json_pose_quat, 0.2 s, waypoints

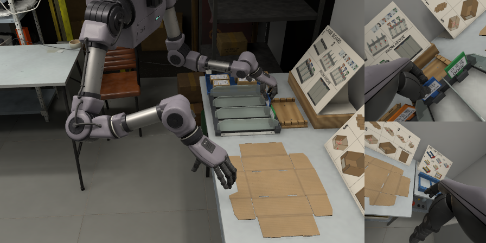R 468 -407 270, 0 0 -100, 100 0 0, 96, tips 15 -12 123, 26 105 124, 5 106 125, -16 106 122, -40 102 103. L 504 357 86, 7 2 -100, -96 -26 -8, 0, tips 15 -42 123, 21 -55 125, 5 -53 125, -11 -51 121, -29 -51 109. Base. Camera 685 -1134 1016, -32 74 -59, 93 38 -2
{"right": {"position": [0.468, -0.407, 0.270], "rotation": [0.000, 0.707, 0.707, 0.000], "gripper": 0.096, "thumb": [0.015, -0.012, 0.123], "index": [0.026, 0.105, 0.124], "middle": [0.005, 0.106, 0.125], "ring": [-0.016, 0.106, 0.122], "little": [-0.040, 0.102, 0.103]}, "left": {"position": [0.504, 0.357, 0.086], "rotation": [0.030, -0.794, 0.607, -0.023], "gripper": 0.000, "thumb": [0.015, -0.042, 0.123], "index": [0.021, -0.055, 0.125], "middle": [0.005, -0.053, 0.125], "ring": [-0.011, -0.051, 0.121], "little": [-0.029, -0.051, 0.109]}, "base": [0.000, 0.000, 0.000]}

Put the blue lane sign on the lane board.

{"right": {"position": [0.468, -0.406, 0.270]}, "left": {"position": [0.504, 0.357, 0.081], "thumb": [0.021, -0.079, 0.101], "index": [0.019, -0.028, 0.111], "middle": [0.005, -0.042, 0.118], "ring": [-0.011, -0.045, 0.118]}}
